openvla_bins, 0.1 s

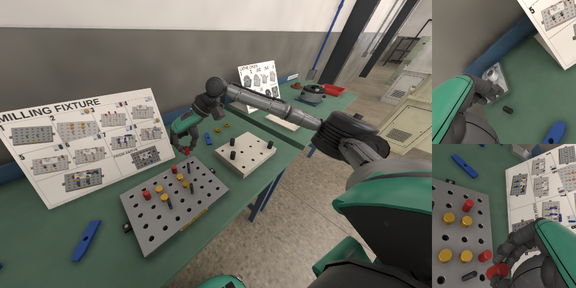R -101 14 491, -3 77 64, -98 11 -18, 11, tips 15 33 124, 24 58 125, 5 59 125, -10 43 56, -22 42 51. L -544 190 202, -4 75 66, 59 55 -59, 96, tips 15 12 123, 21 -106 124, 4 -106 125, -13 -107 122, -28 -104 102. Base. Head -26 35. Camera 475, 4 -76 -65

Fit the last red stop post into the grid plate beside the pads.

113 132 121 128 128 128 0 128 128 128 128 128 128 128 128 128 128 128 128 128 128 128 128 128 128 128 128 128 255 128 128 128 128 128 128 128 128 128 128 128 128 128 128 128 128 128 128 128 128
